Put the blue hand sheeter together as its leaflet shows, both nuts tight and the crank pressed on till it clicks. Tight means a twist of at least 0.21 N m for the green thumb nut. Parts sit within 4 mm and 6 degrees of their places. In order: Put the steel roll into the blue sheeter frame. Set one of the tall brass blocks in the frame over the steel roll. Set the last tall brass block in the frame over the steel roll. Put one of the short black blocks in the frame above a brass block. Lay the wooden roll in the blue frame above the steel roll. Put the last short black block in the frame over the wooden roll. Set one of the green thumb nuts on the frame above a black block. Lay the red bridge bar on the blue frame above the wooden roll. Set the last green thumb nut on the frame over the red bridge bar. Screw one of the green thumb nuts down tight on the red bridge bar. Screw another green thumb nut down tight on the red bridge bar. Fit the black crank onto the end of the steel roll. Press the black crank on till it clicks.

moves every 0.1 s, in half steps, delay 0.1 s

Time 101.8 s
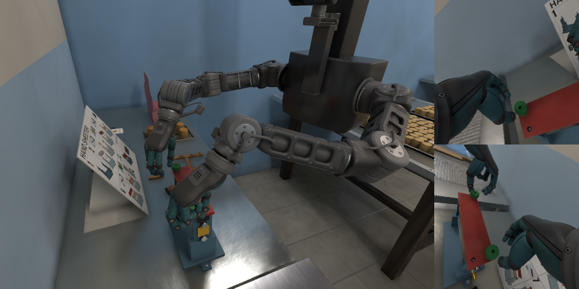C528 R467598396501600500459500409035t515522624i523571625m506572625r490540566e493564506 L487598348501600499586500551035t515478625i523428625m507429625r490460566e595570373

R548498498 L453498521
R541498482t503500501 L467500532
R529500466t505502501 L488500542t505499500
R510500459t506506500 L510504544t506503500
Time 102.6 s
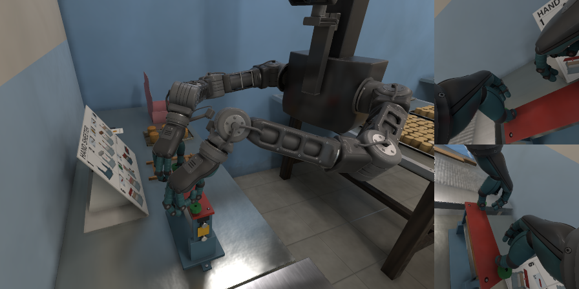C528 R470598388500600501459501409029t522528624i523571625m506572625r490540566e497563498 L487598356500600499587500550036t522479624i523428625m507429625r490460566e596571373

R469500534t494502499 L513502459t493505500
R488502542t493497500 L495502458t492500500
R512504541t493492501 L476502470t493495499
R531506529t496487502 L463500488t496492499
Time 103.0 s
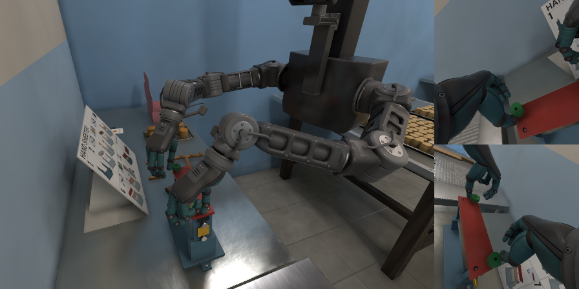C528 R467597395499600501458500409022t513535622i523571625m506572625r490540566e494564505 L486598349501600499587500550041t513484625i523428625m507429625r490460566e595569373

R542506509t500485503 L463502514t499493499
R545504486t504485503 L473502529t503493500
R531502466t508491502 L491502540t507495500
R512502458t510499501 L508502542t508500501
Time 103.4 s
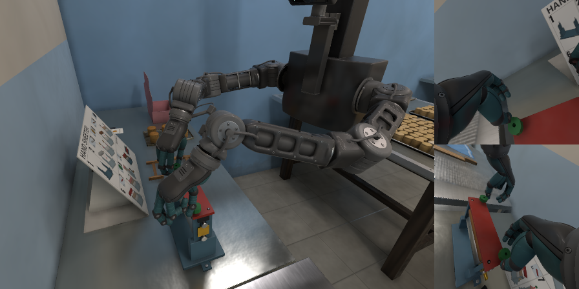C528 R474598392500600501459501409045t512512625i523571625m506572625r490540566e494565504 L480597354500600499587500550026t511469622i523428625m507429625r490460566e589568377

R486500463t508505500 L528506531t508505502
R470500476t505509499e513484468 L542506514t505509502
R460500494t501511499 L543506489t502510502
R459500515t496512499 L533504471t498511502e531502478
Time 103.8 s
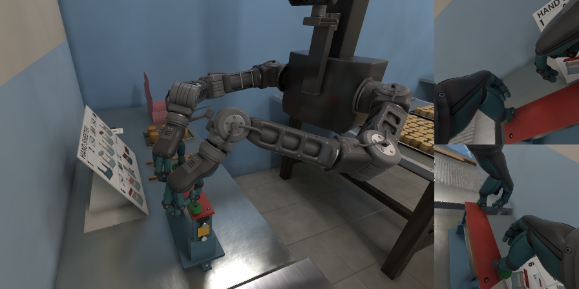C528 R471598388500600501459501409039t525517624i523571625m506572625r490540566e497563498 L486598357500600499587500550030t523474624i523428625m507429625r490460566e596571373

R467500535t494508499 L514504458t493509501
R483502545t491501500 L496504456
R507506544t489493502 L476502470t491496499
R528508534t488486503 L463500491t494492499
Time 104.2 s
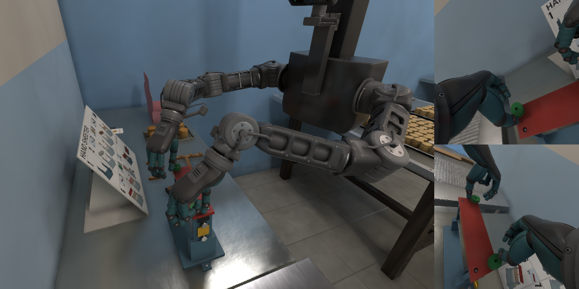C528 R468597394499600500458500409018t517539620i523571625m506572625r490540566e494564505 L486598349501600499587500550044t515488625i523428625m507429625r490460566e595569373

R542508512t492480504 L463502514t497490499
R547510490t498477505 L471502531t501490500
R537510472t505479504 L491502542t506492500
R522512462t513486503 L512506544t507497501
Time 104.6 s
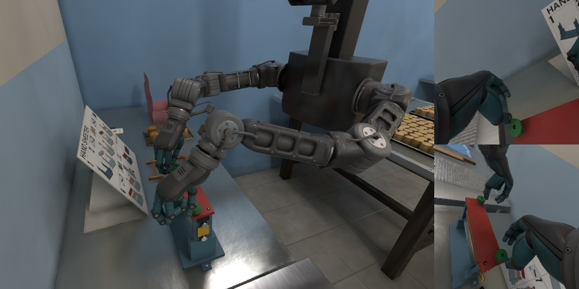C528 R473597394499600501458501409042t499515623i523571625m506572625r490540566e494564505 L479598354500600499587500550031t510474624i523428625m507429625r490460566e589568377

R497508460t516498502 L535508527t506501501
R476502467t516508501 L542504509t504506501
R462502490t512517501 L541502485t501509501
R459502512t504524500 L533502468t497509501
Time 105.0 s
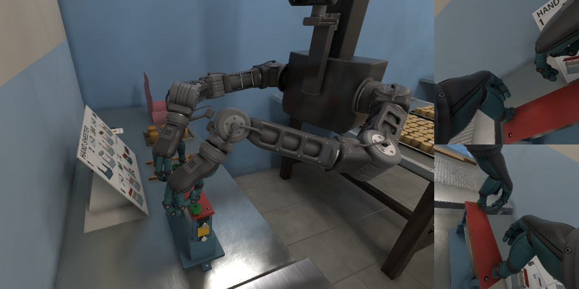C528 R471598388501600501459502409054t525502625i523571625m506572625r490540566e497563498 L486598357500600499587500550029t522473624i523428625m507429625r490460566e596571373

R466500531t496525499 L513502456t493508501
R481500541t490520498 L493502453t491502500
R498500541t486516499e478502546 L472498469t491497499
R508502534t482510499 L458498488t494495499
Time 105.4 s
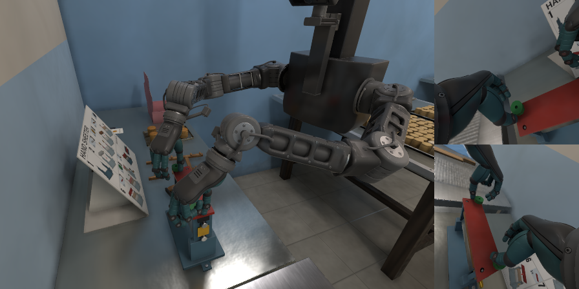C528 R471598393501600500458501409028t534529623i523571625m506572625r490540566e494564504 L486599349501600499586499550038t515482625i523428625m507429625r490460566e595570373

R518502516t482503500 L457500514t499496499
R523502497t480496501 L469502531t502497500
R511500477t481494501 L487500541t506497500
R499498467t483493500 L505502548t508501501e518508487
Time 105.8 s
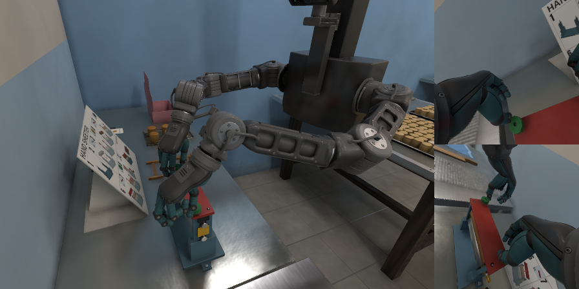C528 R475599392500600501458501409028t517529623i523571625m506572625r490540566e494564504 L480598353501600499587500550028t509472623i523428625m507429625r490460566e589568377

R482500462t487495499 L529506541t508506502
R468500464t489497499 L545506529t505509502
R448498487t490499499 L552504496t501509502
R440498516t495497500 L544500471t499503500
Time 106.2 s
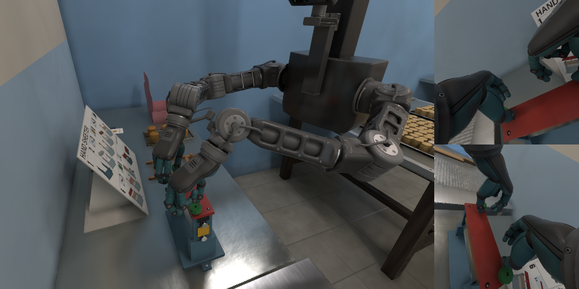C528 R470598386500600501458501409033t505524623i523571625m506572625r490540566e498563496 L487599358501600499587500550035t518478625i523428625m507429625r490460566e597571372

R460500542t507498501 L519500451t497500500
R488500554t510499501 L493500448
R501500541t509500501 L485498465t498499500
R503500520 L489500486
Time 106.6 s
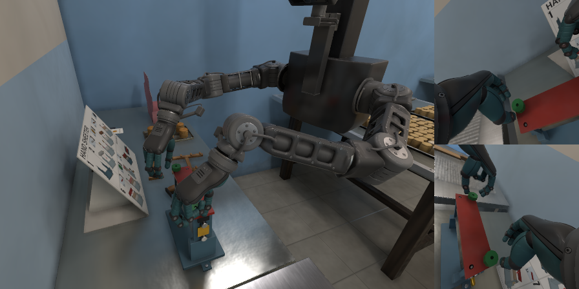C528 R465598395500600501459501409034t514522624i523571625m506572625r490540566e494565504 L488598349501600500587500550035t515478625i523428625m507429625r490460566e597570371

L497500494
hold
hold
R500500500
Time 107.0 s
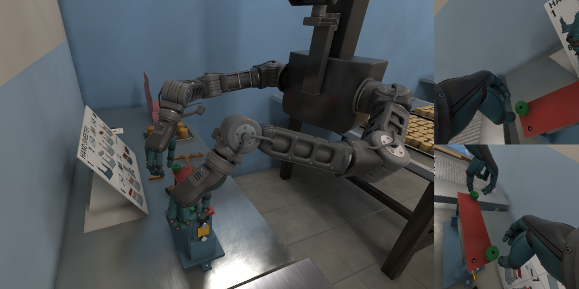C528 R465598396500600501459501409034t515523624i523571625m506572625r490540566e494565505 L488598348501600499587500550035t515478625i523428625m507429625r490460566e597570372

hold
hold
R524500504500484500500
R548500506500466500500e493502518
R555502496500458500500e499506507
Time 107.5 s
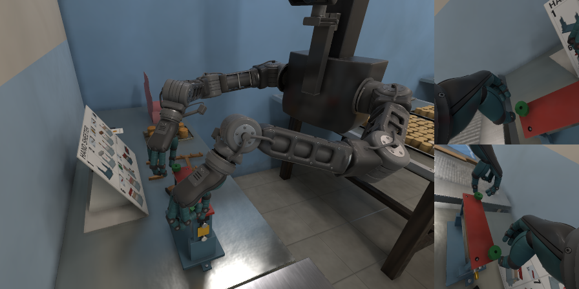C528 R470598396500600501469501405034t513522624i523571625m506572625r490540566e493565507 L488598348501600499587500550035t515478625i523428625m507429625r490460566e597570372

R550500479500460497500t503500500e509506483
R537500464500460497500e517502461
R519500456499460499500t505505500
R493500462500460500500t503508499
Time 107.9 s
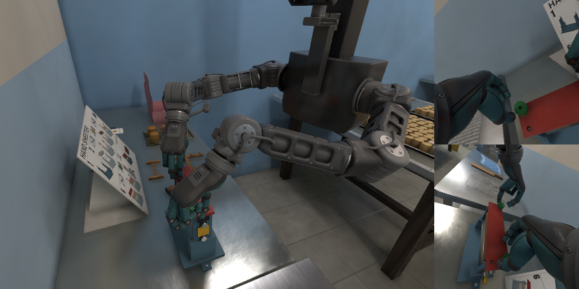C528 R477599391500600501498501400041t517516625i523571625m506572625r490540566e496566501 L488599348501600499587500550035t515478625i523428625m507429625r490460566e597570372

R475500474500460500500t500510499
R465498495499458501500t496508499
R464502518499460501500t493503500 L500500503500496500500
R478504535500466500500t493498500 L511502514501484501500
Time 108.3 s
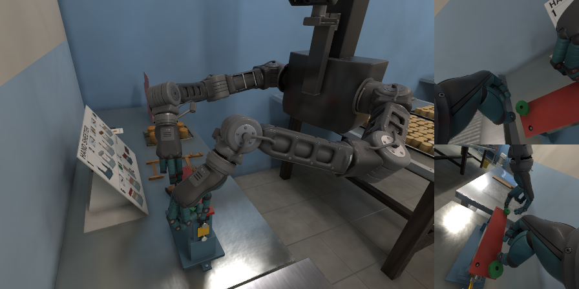C528 R473598389500600500527500404026t518531623i523571625m506572625r490540566e501563491 L488598348501600499586500551035t515478625i523428625m507429625r490460566e597570372

R494504545501474501500t494493501 L524504527501468501500
R507506547503484500500t498490502 L519504537500460500500
R511506543t502498502i500495500m500494500 L504504541501460499500
R510504527t506502501i500489500m500489500 L491502531501460499500
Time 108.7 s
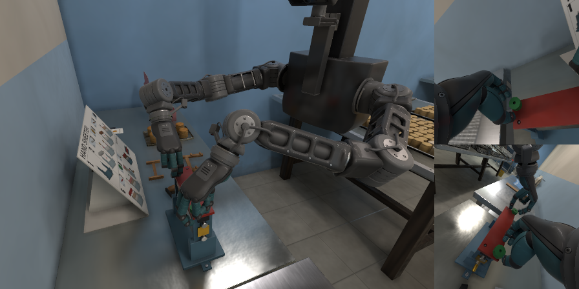C528 R473598397500600501539501408031t510525624i523571625m506571625r490540566e498565497 L491599354500600500571500571035t515478625i523428625m507429625r490460566e598572371

R504500510500508500500t505504500i500499500m500499500 L490500515501456499500t501499500i500499500
R500500500500540500500t504516495i499495498m500495497r500500498 L493502504499434499500t501494499i500501500m500502500r500500499e449480536
R500500500500574500500t505529489i499491496m499491494r500500497 L496502501499416499500t501488497i500505499m500505498r500499498e439472549
R501500501499590499500t506536484i498485495m499485493 L499502504500440500500t502476493i499511497m499511496r500500497
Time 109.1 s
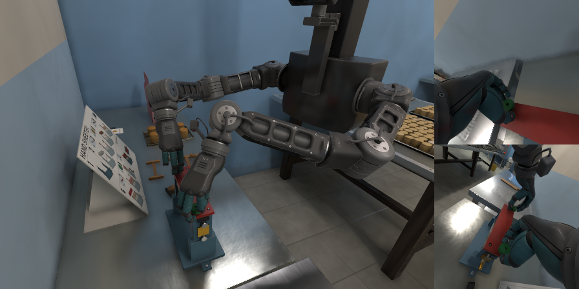C528 R473599399500600502513502401019t513531623i523566624m506564623r490540564e494567505 L489599356500600500533500595029t514474624i523430625m507431625r490460565e588568379

R506498497499594499500t507535483i498483494m499486494r500500497e484488535 L500500500500480500500t505466487i498517496m499516494r500500497
R506498494499596499500t507533484r500500497 L501498493499538499500t506466485i498515495m499516494r500500497
R503498494499596501500t508534484i498481494m500485494 L501498493499584499500t505466485i499515496m500516494r500500497
R503498494499596501500r500500497 L501498493499610501500t505465484i499515495m500516494r500500497
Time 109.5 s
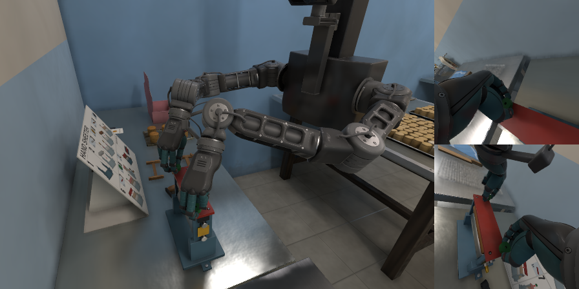C528 R473599399500600501441501419017t511533623i524565624m505564623r490540560e492565509 L490599357501600500557499582019t516469623i523435624m506436624r490460561e591570376

R503498494500598500500 L500498494500616503500t503466484m500515494r500499497
R503500494500592500500 L499496496500612503500t502465483r500499497e546504469
R500500494500586500500t509533485i497483494r500501498 L499496496500604503500
R500498494500566503500t505518494i498492497m500493497r500500499e527484448 L497496494500598503500r500499498e503484494
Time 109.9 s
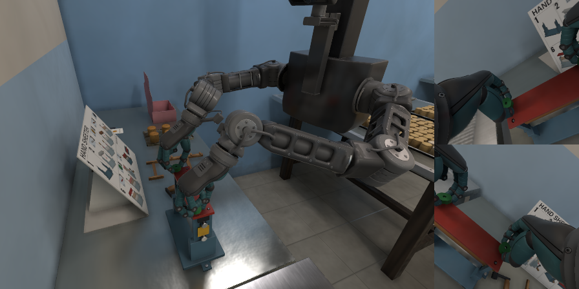C528 R474599399501600500405501470017t510532623i524564625m506564624r490541558e497563499 L490599357502600500598498520018t516469623i524436624m506436624r490459557e600571370

R500498497500534503500t501500500i500501500m500500501r500500501 L496496496500596503500
R499498496500504500500t501498500i500503500m500502500 L496496496499588504500t501473489i498511496m500511495
R499500496501462499500t501496500i501504500m500504500 L496496499499558504500t500491497i499504499m500504499
R500500497500428500500i500504500 L496496499500518503500t500501500i500499500m500499500r500501501
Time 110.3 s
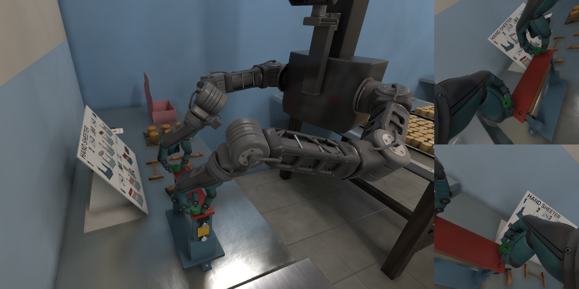C528 R474599398501600501405501467023t510529623i524567625m506566624r490541559e497562497 L490599357501600500596499472019t517469623i524435624m506436624r490458556e596569372

R499498501500416500500t501498500i500501500m500503500 L496496499501470501500t499503500i500497500m500497500
R497498503500418500500i500499500e478510549 L497498497500432500500t499502500i500497500m500496500
R499498499500420500500t501497500i500499500m500500501r500500502 L500498497499412501500m500497500
R497500500499420499500m500499500 L500498500499406501500i500501500m500499500
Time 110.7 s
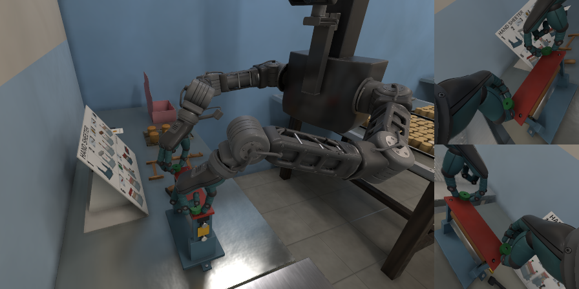C528 R474598398500600501446501416028t511526623i525568625m506569625r490541560e493564508 L490599356501600499598499519027t516474624i524432624m506432624r490459557e600570369

R496500501499420499500 L499500501501402501500t501499499i500502500m500501500
R496500501500416500500t501499501r500499502 L497500503501396501500
R497500500500410500500t502499501i499501501m500501501r500499503 L497500500500392500500
R499500499500408500500t503499501r500500504 L497500500500390500500
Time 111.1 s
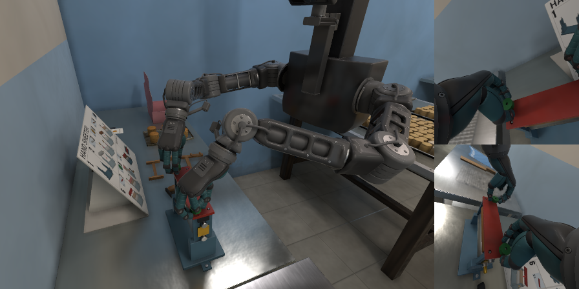C528 R474599398500600502496502400029t512524624i524568625m506568624r490540562e493567507 L490599356500600500567500574026t516474623i524434624m506433624r490459557e596569372

R499498499497412500500 L499500501500394500500t501498500
R500498500497440500500i500501500r500500502 L499498501499430499500
L500500500499470499500t501498500
Rr500500501 Lt501498500
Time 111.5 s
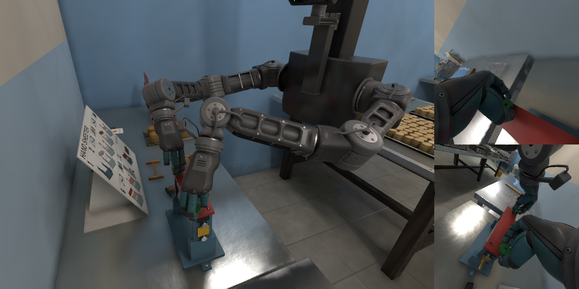C528 R473598398501600500539500408031t515524624i524570625m506569625r490540565e497566499 L489599356500600499522501598026t516474623i524434624m506433624r490459557e586567380

R501502499501500501500t500505500i500495500m501495500 Lt499502501i500501501m500502501r500501509
L500500500
Rt500505500i500495500m500495500 Lt499503501i500502501m500503501
Rt501500500i500494500m500495500 Li500504500m500504500
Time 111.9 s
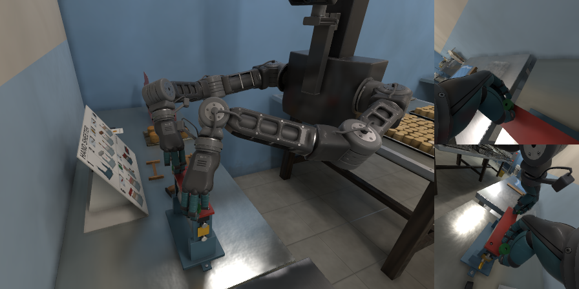C528 R473599398500600501539501408024t515526625i524565625m507565625r490540566e497566499 L489599356500600499522501598026t515476624i524435625m506435625r490460566e586567381

Rt501509498i499496499m500497499r500500499 Lt500499500i500502500m500502500
Rt502520494i499492497m500492496r500500497 Lt500490498i499504499m500503498r500500499
Rt503530489i498489495m499489494 Lt501476493i498509497m500509496r500500497
Rt503528490r500500497 Lt503465486i497516494m500515493
R501498499500504500500t504529489i498486496m499487495r500500497 L500500500500506500500t504463484i497519493m499517492r500500497
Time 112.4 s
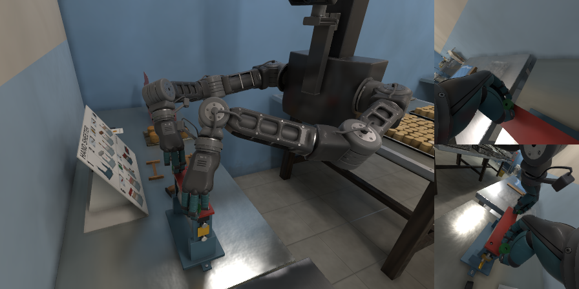C528 R473599398500600501539501408019t514529624i524563625m506563624r490540563e497566499 L489599357500600499522501598020t515472624i524437625m506437624r490460564e586567381

R501498499500534500500t504529489e484502532 L500500497500540500500t505464484i497520492m499519491r500500497
R500498500500568500500t505534485i497483494m500485493r500500497 L500498497501580499500e558510451
R500498500500586500500t505536484r500500497 L501498499500604500500t504465485i497518493m500517492r500500497
R501500499499592499500t505532486i497484494 L501498499500610500500t502467486i497516493m500515493r500500497
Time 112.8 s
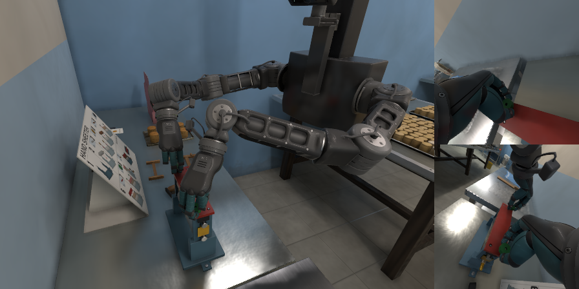C528 R473599398500600502500502400018t514529624i523563625m507562625r490540559e493566507 L490599357501600500564500577017t517471624i524439625m505439624r490460561e595569373

R501498499499590499500t505530488i498485495m499487494r500501498 L501498499501606501500t501470488i497515494m500513494e547510471
R501498499500584500500t505528489i498487495r500501498 L500498497501602501500t501472489i497514494m501512494r500499497e527496482
R501500499500582500500t505526491m499488495 L500496497500598503500t500474490i498514495m501512495
R501500499500580500500t505525491i498488496m499489495r500501499 L500496497500594503500i498514495m501511495
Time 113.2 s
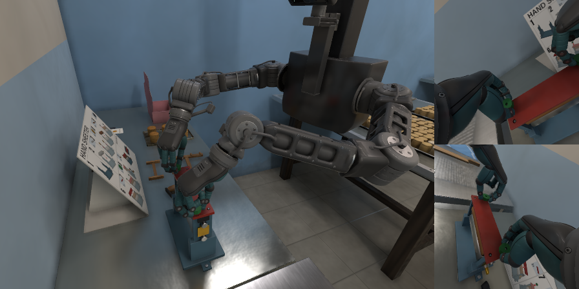C528 R473599398501600501442501419019t514529624i523563625m507563625r490541557e492564508 L490599357501600500599499514018t517471624i524438625m505438624r490459557e601569369

R501500499501580501500t505524492i499488496 L500498497500590503500t499478493i498512496m500510496r500499499
R501500499501584501500r500501499e523480444 L499498499501564501500t499491497i498505498m500504498
R501500499500590500500t504520493i499490496m499491496 Lt500501500i499499500m499500500r500500501
R501500499500566500500t502509498i499496499m500496499 L500498497500476500500t500502500i500497500m500497500r500501501
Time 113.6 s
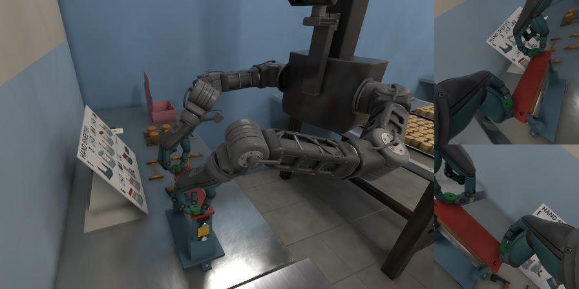C528 R473599398500600500409500458019t514529624i524563625m506563625r490542556e497561499 L489599357501600500595499470020t517472624i524437625m505438625r490458556e595568373

Rt500499500i499501500m500501500r500499501 L500498497500434500500t500504500i500495500m500495500
R500498500503494500500t501497500i499503500m500502500 L501498499500412500500t499504500i500494500m500494500r500501503
R500500500503460500500t501496500i499505500m500504500 L500500503500408500500t498503500m501495500r500501506
R500500500500432500500t501495500i500506500m500505500r500499503 L500502503500404500500t498501500i500498500
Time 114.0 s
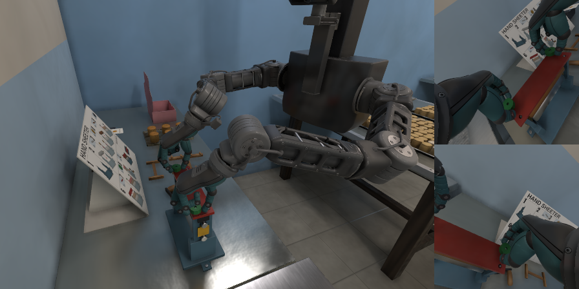C528 R473598398500600501404501472024t514527624i523566625m506565625r490542557e497561498 L490599356501600500599499516030t517476624i524431625m505433625r490459559e601569369

R499500501500414500500t501497500i500504500m500505500r500499505e471506559 L499502501500398500500r500500505
R499500501500408500500i501501500r500499506 L499502501500390500500t499499500r500500503
R497498500500404500500m500501500r500499506 L499500501500386500500
R499500501499404499500m500499500r500500504 L499500501500388500500t500496500i500504500m500504500r500500502
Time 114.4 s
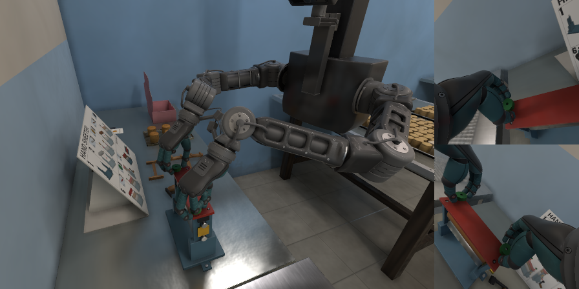C528 R474598398500600502445501416032t515524624i524570625m506571625r490540563e492563508 L490599356500600500553500585031t515476624i524430625m506431625r490460565e593568374

R497500503499404499500r500500503 L499500501500424500500t500491500i500509500r500500501
R496502501500406500500 L500500503499472499500t500496500i500504500
R499500499500408500500 L503502497500530497500t500501500i500505500m500504500
R501500496499410499500t500502500i500498500m500498500 L503500497500576497500t501496499i500501500m500502500
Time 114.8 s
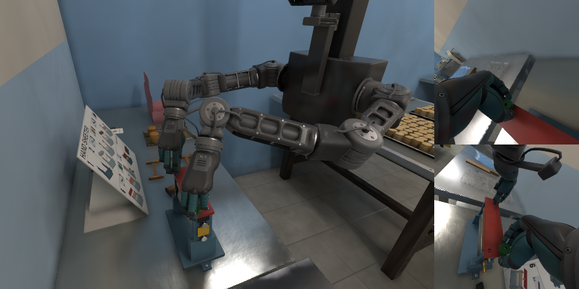C528 R473598398500600501502501400031t515523624i524570625m506570625r490540566e494566506 L489598357500600499525501597023t515472624i524436625m506434625r490460566e588567378

R501500499499434499500t500510500i500495500m500495500 L503500497500604500500t502480494i499509497m500508497r500500498e571514444
L501500499500614500500t503465486i498515494m499513493r500500497
R500500500501516501500t500499500i500495500m500495500 L501500499501610501500t503461482i497518492m499516492
R499500499501554501500i500495500m500495500e480502545 L500498497501604501500i497518493m499516493r500500497e530500482
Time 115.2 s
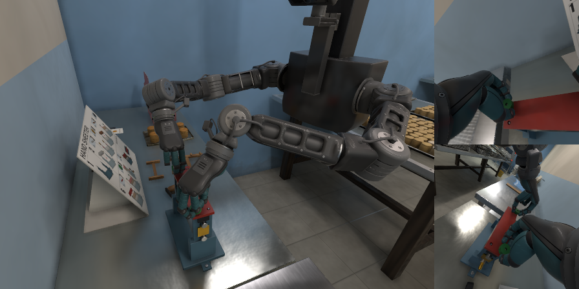C528 R473598399501600501537500407022t515528625i524566625m506566625r490540566e496566501 L490599357501600499583499556018t517470624i524439625m506437624r490460564e600569370

R500502500500574500500t502512497i499495499m500495498r500500499 L499496496501598501500m500516493r500500497
R500502500500578500500t504530490i498490496m500490495r500500497 L500496494501596501500t501464483
R499502501500578500500t505541483i497484493m499483491e491508523 L499498496500592503500t500466484m500515493r500500497
R499500499499584501500i497483493m499481491r500500497 L499498496500564503500t499469487i496516494m500514494
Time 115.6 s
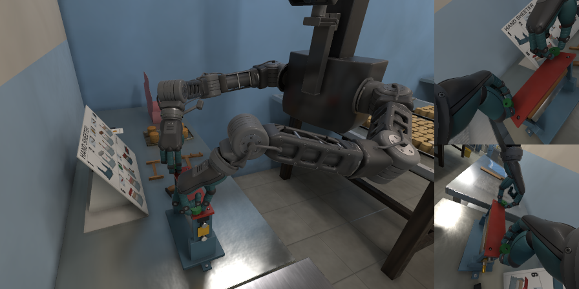C528 R474599398501600502487502401019t514530624i524562625m506564625r490540564e492566509 L490599357501600500599499489017t518469624i525438625m506437624r490460561e598568371

R499500499499592501500m499480490r500500497 L497498497500528503500t499471488i497515495m500513495r500499497
R496500499500596500500t506535484i497484494m499481491 Lt498473489i497514495m500512495
R497500500500598500500t506530487i498487495m499483492r500500497 Lt498474490i498514495m499511495r500499498
R496500501500598500500t506524491i498491497m499486494r500500497 L497498497t497475491i497513495m499511495r500499499
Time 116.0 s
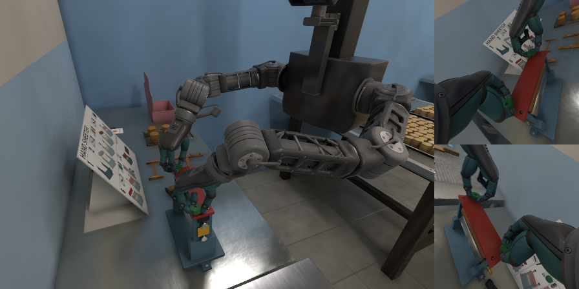C528 R474599398501600501430501429017t512531624i524561624m506565625r490540561e494565504 L490599357500600500595500470018t518470624i524438625m507437625r490459557e596568372

R496500501500596500500t507525491i498490497m500485494e530478437 Lt497476492i498512496r500499499
R496500501500568500500t508526490m499482492r500501498 Lm500510496r500499499
R496500504501532501500t510525491r500501498 Lr500499499
R497500506t513523492i498492497m498482493
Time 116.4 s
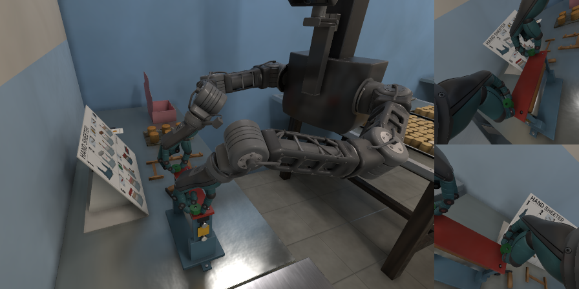C528 R474598397500600500403500477017t507532623i525560624m508567625r490541557e499562495 L490599357500600500595499470018t517470624i525438625m506437625r490457556e596568372

Rt514522492i497493497m498483493r500501499 Lt497477491
Rt512518495i498494498m498486495 Lt497480493i498510497m499508497
Rt505508498i499497499m500494498 Lt499491498i499504499m500504499
Rt499499500i500499500m501501500r500499500 Lt500501500i500499500m500499500
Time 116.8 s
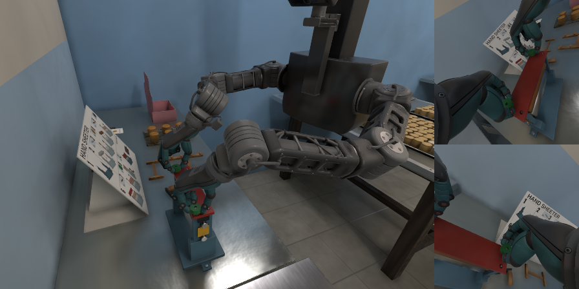C528 R474598398500600500403500478018t508531623i525561625m507567626r490542556e499562495 L490599357500600500595499470019t517471625i525438625m506436625r490457556e596568372

Rt499497500i500502500m501503500 Lt500503500i500497500m500497500
Rt500495500i500505500m501504500 Lt500504500i500495500m500495500
Rt504493500i499508500m499505499r500499504 Lt498505500i499494500m500494500r500501504
Rt506494501i498508501m499502500r500499506 Lt497504500i499495500m500497500r500501505
Rt506497501m499499500r500500507 Lt498502500r500501505
